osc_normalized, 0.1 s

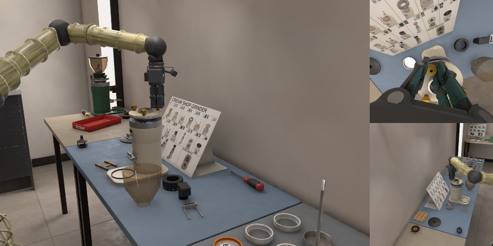R 587 -595 300, 0 0 -100, -94 -35 0, 21. Base. Camera -569 -1347 594, 85 46 -27, 47 -88 -1

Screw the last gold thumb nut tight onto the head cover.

[0.000, 0.000, 0.000, 0.003, -0.004, 0.004, 0.35, 0.000, 0.000, 0.000]
